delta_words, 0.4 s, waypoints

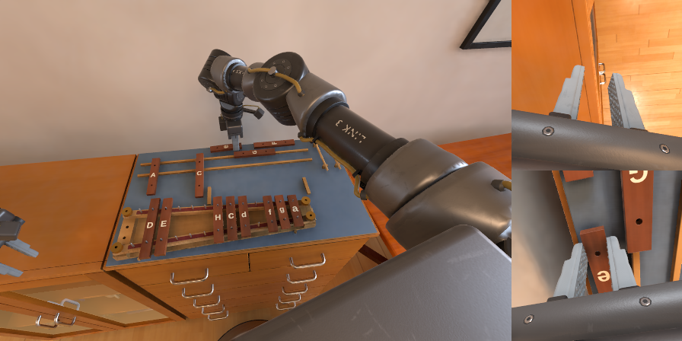R -72 539 584, 0 100 0, 18 0 -98, 23. L -468 456 150, 0 100 0, -19 -1 -98, 28. Base. Camera 1521, 0 76 65, 100 0 0

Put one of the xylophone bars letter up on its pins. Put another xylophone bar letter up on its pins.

R right 8 up 54 near 32 ccw 14 close 23 L right 0 B500500500
